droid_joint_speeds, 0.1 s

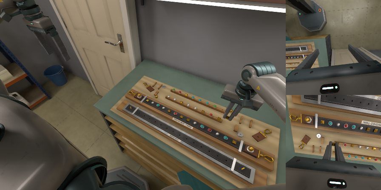R joints 80 59 -80 99 -96 91 -137, 603 -406 89, 1 -1 -100, 7 100 -1, 13. L joints 118 73 -84 124 -63 112 -123, 401 397 334, 0 0 -100, 0 100 0, 128. Torso joints 713. Base. Camera 118 -285 666, 54 39 -74, 51 -86 -8

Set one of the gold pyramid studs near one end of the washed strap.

[-0.10, 0.51, 0.02, 0.67, 0.02, -0.07, 0.16, 1.00, 0.00, 0.00, 0.00, 0.00, 0.00, 0.00, 0.00, 0.00, 0.001, 0.000, 0.000, 0.00]
